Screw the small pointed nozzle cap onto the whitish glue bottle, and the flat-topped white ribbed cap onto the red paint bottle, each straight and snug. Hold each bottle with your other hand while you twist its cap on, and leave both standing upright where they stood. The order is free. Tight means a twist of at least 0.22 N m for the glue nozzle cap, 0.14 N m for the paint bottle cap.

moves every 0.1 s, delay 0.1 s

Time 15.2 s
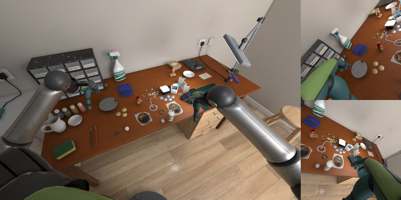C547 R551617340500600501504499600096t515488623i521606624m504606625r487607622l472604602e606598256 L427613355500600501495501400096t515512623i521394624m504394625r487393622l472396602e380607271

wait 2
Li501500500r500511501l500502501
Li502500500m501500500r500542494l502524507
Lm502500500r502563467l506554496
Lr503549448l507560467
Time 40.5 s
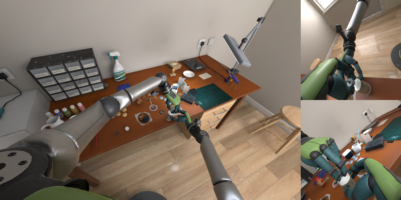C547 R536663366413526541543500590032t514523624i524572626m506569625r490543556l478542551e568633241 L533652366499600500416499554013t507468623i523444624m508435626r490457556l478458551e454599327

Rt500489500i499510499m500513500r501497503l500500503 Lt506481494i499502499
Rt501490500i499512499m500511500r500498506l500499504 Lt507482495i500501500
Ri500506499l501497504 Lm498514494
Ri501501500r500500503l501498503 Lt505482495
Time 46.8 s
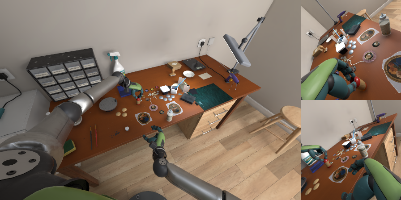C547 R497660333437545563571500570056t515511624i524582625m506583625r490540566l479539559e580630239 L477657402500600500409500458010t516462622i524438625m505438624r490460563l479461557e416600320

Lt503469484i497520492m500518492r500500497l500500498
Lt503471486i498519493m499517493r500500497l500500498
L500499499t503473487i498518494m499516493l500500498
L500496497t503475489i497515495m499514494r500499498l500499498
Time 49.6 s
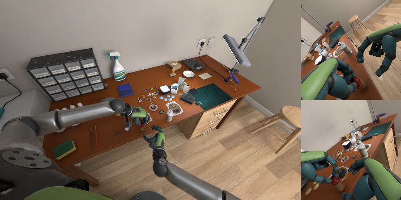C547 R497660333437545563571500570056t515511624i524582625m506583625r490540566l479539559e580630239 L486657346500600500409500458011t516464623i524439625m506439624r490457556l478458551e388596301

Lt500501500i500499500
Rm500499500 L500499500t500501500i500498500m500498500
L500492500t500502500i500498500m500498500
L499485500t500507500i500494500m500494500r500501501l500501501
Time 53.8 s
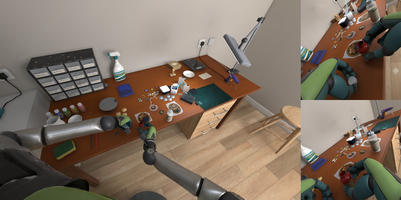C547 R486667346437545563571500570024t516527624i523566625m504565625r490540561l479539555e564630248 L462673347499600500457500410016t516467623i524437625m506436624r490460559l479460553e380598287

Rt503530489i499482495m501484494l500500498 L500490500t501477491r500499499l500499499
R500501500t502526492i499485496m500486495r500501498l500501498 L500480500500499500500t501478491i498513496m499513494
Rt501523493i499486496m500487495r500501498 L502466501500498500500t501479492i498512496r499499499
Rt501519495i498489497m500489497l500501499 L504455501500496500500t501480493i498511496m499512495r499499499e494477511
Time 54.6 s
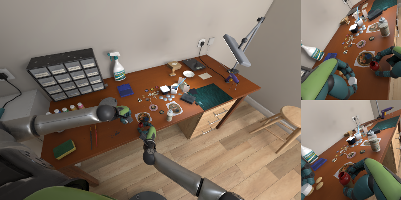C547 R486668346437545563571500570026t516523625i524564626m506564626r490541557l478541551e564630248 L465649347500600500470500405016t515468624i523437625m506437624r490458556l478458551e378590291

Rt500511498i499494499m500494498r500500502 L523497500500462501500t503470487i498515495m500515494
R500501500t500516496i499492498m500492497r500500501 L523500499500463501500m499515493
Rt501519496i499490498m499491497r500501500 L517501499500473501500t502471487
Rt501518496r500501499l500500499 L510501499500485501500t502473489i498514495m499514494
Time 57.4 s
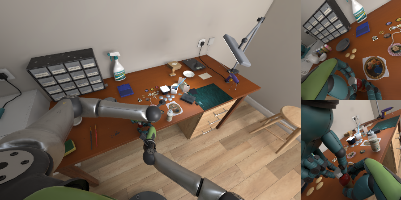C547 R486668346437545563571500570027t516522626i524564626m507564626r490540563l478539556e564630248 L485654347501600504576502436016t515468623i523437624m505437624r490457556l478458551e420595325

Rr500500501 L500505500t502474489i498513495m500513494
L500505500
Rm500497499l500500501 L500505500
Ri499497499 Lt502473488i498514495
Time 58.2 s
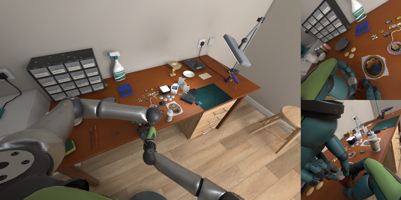C547 R486668346437545563571500570027t516522626i524564626m507564626r490541565l479540559e564630248 L485657347501600504576502436016t515468623i523437624m505437624r490457556l478458551e421596325

L500501500500521500500t502474489i498513495m500513495
L500501500500533500500e476482499
L499501500500543500500e467475496
L499501500500545499500t502473488i499514495e463475491
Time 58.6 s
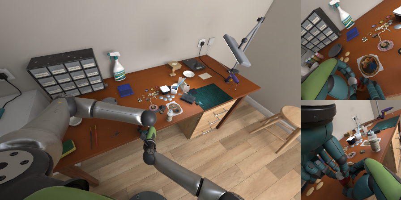C547 R486668346437545563571500570027t516522626i524564626m507564626r490541565l479540559e564630248 L485657347501600504553503415016t515468623i523437624m505437624r490457556l478458551e415591324

L499501500500546499500e461475487
L499501500500546499500e464475486
L498501500500547499500e466474485
L498501500499547499500
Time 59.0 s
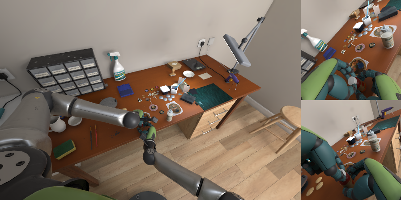C547 R486668346437545563571500570027t516522626i524565626m507564626r490541565l479540559e564630248 L485657347503600502497503400015t516467623i524438624m505437624r490457556l478458551e399580320

L499501500499546499500t501474489
L499501500500541499500
L499501500500537499500
L499501500500532499500e504478508
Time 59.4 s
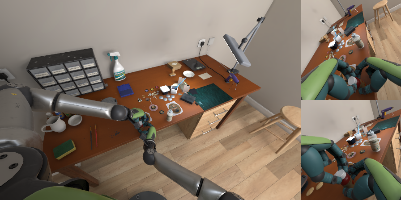C547 R486668346437545563571500570027t516522626i524565626m507564626r490541565l479540559e564630248 L484657346503600499429502429015t516467623i524438624m505437624r490457556l478458551e390571316

L500500501500523499500
L500500501499517499500
L500501500499515500500
L500501501500514500500
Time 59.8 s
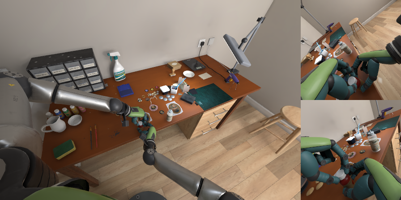C547 R486668346437545563571500570027t516522626i524564626m507564626r490541565l479540559e564630248 L484657346504600498409502458015t516467623i524438624m505437624r490457556l478458551e393562319

L500500501500514500500t501475490m501513494e510490508
L500501501500514501500
L500501501500519500500
L500501500500524500500e495526494
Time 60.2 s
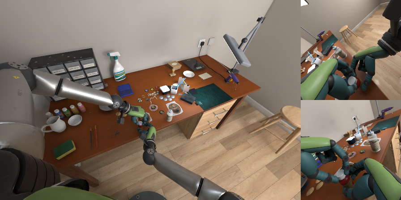C547 R486668346437545563571500570027t516522626i524565626m507564626r490541565l479540559e564630248 L484657346503600497402502478015t516468623i525438624m506437624r490457556l478458551e397558323

L499501500499526500500e500525497
L499500500499526500500
L500500500500525499500
L501500500500519499500
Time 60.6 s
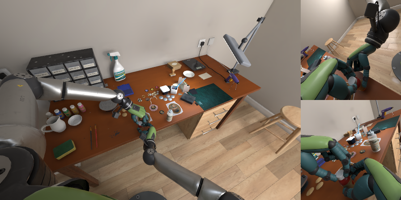C547 R486668346437545563571500570027t516522626i524564626m507564626r490541565l479540559e564630248 L484657346501600496402502518016t515468623i525438624m506437624r490457556l478458551e397567322

hold
hold
L500500500
hold
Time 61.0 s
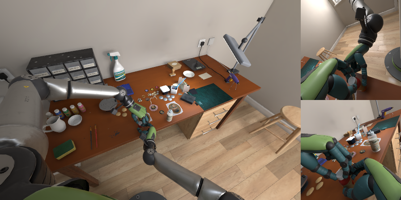C547 R486668346437545563571500570027t516522626i524564626m507564626r490541565l479540559e564630248 L484657347501600496406503534016t515468623i525438624m506437624r490457556l478458551e399569323

Lt500487496i498506498m500506498
L500500500500498500500t501500500i500501500m500501500
L500500500500497500500t500501500i500499500m500499500
Lt500501500i500499500m500498500
Lt500501500i500498500m500498500
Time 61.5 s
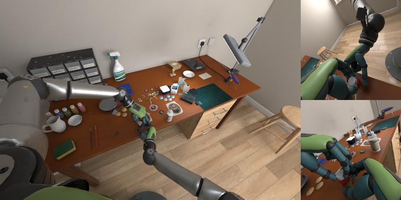C547 R486668346437545563571500570027t516522626i524564626m507564626r490541565l479540559e564630248 L484657347501600496405503532018t516470624i525437624m506436625r490457556l478458551e399569323

Lt500502500i500497500m500497500
Lt499506500i500495500m500495500r500500503l500501501
Lm500496500r500501504l500502505
Li499497501r500502507l500501504
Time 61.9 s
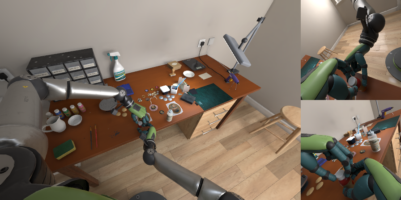C547 R486668346437545563571500570027t516522626i524564626m507564626r490541565l479540559e564630248 L484657347501600496405503531028t515475624i525432624m506431625r490458557l478459552e399569323

Ll500501502
Lr500499503l500500502
L500500500501495501500t500500501r500500502
L499499500504488502500r500500502l501500502
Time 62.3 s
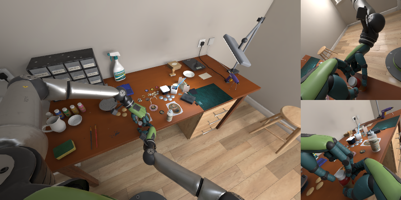C547 R486668346437545563571500570027t516522626i524564626m507564626r490541565l479540559e564630248 L484657347501600496405502530032t515477624i524430625m506430625r490459563l478460556e399569323

L500498500504482502500r500501502l501500502
L500499500502480501500e494487497
L500500500501479500500l500500502e497484500
L500500500500479500500
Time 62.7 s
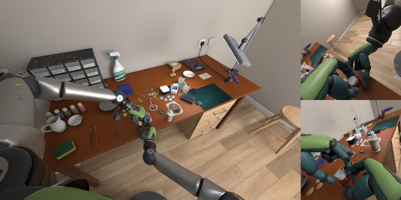C547 R486668346437545563571500570027t515522626i524564626m507564626r490541565l479540559e564630248 L484657347499600500400499504032t515477625i524430625m506430625r490460566l479460558e396565321

L500500499500479500500l500501501e496493498
L500500498500479500500e492504493
L500500498500479500500e489515489
L500500500500479500500e488520487
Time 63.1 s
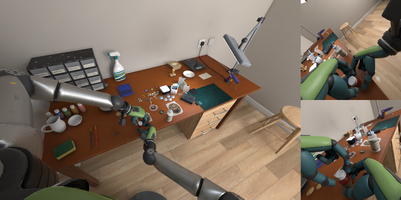C547 R486668346437545563571500570027t515522626i524564626m507564626r490541565l479540559e564630248 L484657346499600500403499476032t515477625i524430625m506430625r490460566l478461560e394562320

L500500501500478500500e490521488
L500500501500473500500e494521490
L500500500501468500500
L500500500501464500500
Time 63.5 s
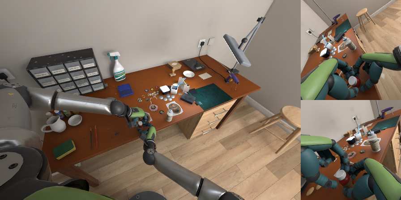C547 R486668346437545563571500570027t515522626i524564626m507564626r490541565l479540559e564630248 L484657346499600499421499438032t515477625i524430625m506430625r490460566l478461560e390571315

L501500501501459500500
L501500501500455501500e521523510
L502500500500453501500e528524514
L501500500501454501500e533525514
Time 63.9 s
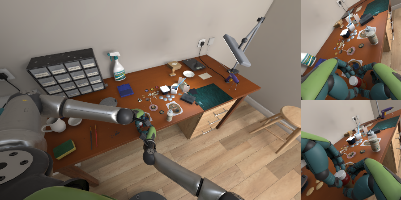C547 R486668346437545563571500570027t515522626i524564626m507564626r490541565l479540559e564630248 L484657347500600500474500403032t515477625i524430625m506430625r490460566l478461560e394580316

L501501499500454501500e536526513
L501501499500456501500e537521513
L501501499500465502500e531515511
L501500499499476502500e522510507
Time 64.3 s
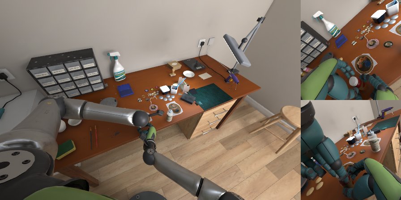C547 R486668346437545563571500570027t515522626i524564626m507564626r490541565l479540559e564630248 L484657347501600501539500408032t515477625i524430625m506430625r490460566l478461560e408591321

L500501499499489501500
hold
hold
L501501501t500498500i500501500
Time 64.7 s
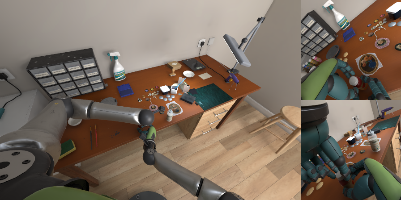C547 R486668346437545563571500570027t515522626i524564626m507564626r490541565l479540559e564630248 L484657346500600500553500415032t515477625i524430625m506430625r490460566l478461560e414593323

L502501502t500494500i500505500m500506501
Lt500494500i500505500m500510501
Lt500494500i500505500m500505500
Lt500495500i500505500
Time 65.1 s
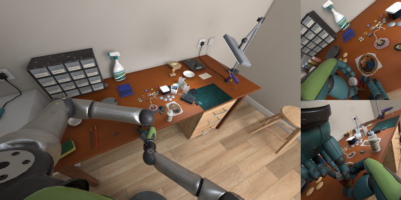C547 R486668346437545563571500570027t515522626i524564626m507564626r490541565l479540559e564630248 L485657347500600500552500415023t515472625i524434626m506435626r490460566l478461560e414593323

Lt501487496i499506498m500507497r500500499l501500499
Lt502476491i498510496m499513494r500500497l501500497
Lt503475490i498511496m499514494
Li498512496m499514494r500500497l501500497
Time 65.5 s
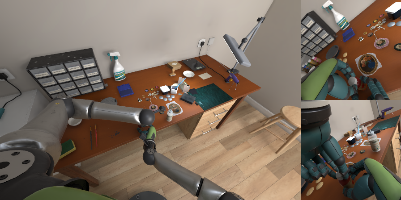C547 R486668346437545563571500570027t515522626i524564626m507564626r490541565l479540559e564630248 L485657347500600500552500415017t515469624i524437625m506437625r490460564l479461558e414593323

Lt503475490i498513496m500514494r500500497l501499497
L500500500500501500500
L500499500500507500500m500514495r500500497l500500498
L499499500500515500500t502479492i498511496m500512495l500500498
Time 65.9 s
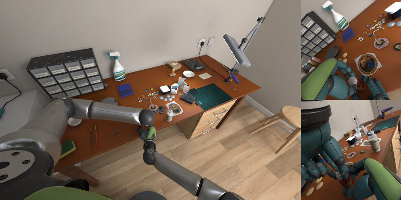C547 R486668346437545563571500570027t515522626i524565626m507564626r490541565l479540559e564630248 L485657347500600500550500414016t515468624i524437625m506437625r490460560l479460554e414593323

L499500500500525500500t501479493m500512496r500499497l500500498
L500500500499533500500t500482494i499510497m500509496l500499498
L500500500499536499500t500479493i499510497m500511496e472479493
L499500500500536499500t500477491i498511496m500512495r499499499l500499499e472477491
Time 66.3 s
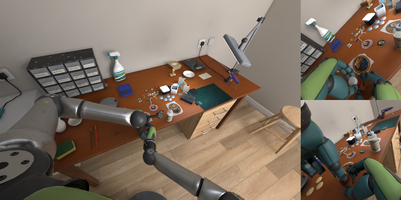C547 R486668346437545563571500570027t516522626i524564626m507564626r490541565l479540559e564630248 L485657347499600500512500401016t516469624i524437625m505438625r490459557l479460552e406589321

L499500500500535499500t500475491i498512496l500499499e474479490
L500499500500535499500t501474490m500512494r500499499
L499499500499536499500t501473489m500513494r500498499
L499500500499537499500t501474490
